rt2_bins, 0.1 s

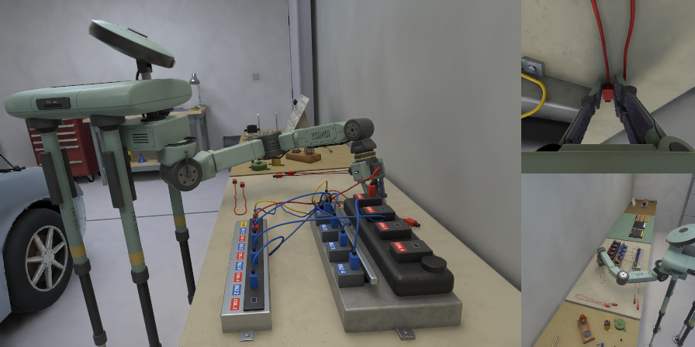R 841 57 25, 22 -25 -94, 76 66 0, 18. Base. Camera 807 -946 447, -30 91 -29, 96 29 -8

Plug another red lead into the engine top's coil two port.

0 128 128 130 128 128 128 255 128 128 128
